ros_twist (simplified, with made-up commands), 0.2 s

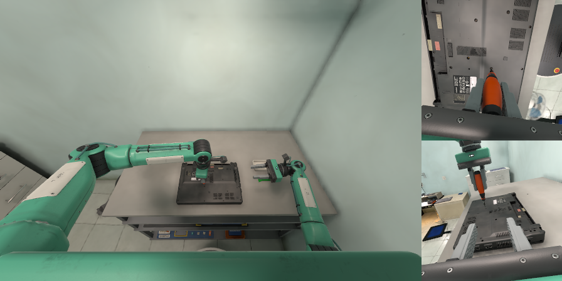R 526 -228 118, -1 99 -12, 100 1 0, 50. L 488 33 128, 0 0 -100, -99 10 0, 26. Base. Head 0 46. Camera 136 -1 759, 69 0 -72, 0 -100 0

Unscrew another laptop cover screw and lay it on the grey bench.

right_twist: {linear: {x: 0.000, y: 0.000, z: 0.000}, angular: {x: 0.00, y: 0.00, z: 0.00}}
right_gripper: {position: 0.050}
left_twist: {linear: {x: 0.001, y: 0.001, z: 0.039}, angular: {x: 0.00, y: 0.00, z: 0.00}}
left_gripper: {position: 0.000}
cmd_vel: {linear: {x: 0.000, y: 0.000}, angular: {z: 0.00}}
head: {pan: 0.00, tilt: 0.00}
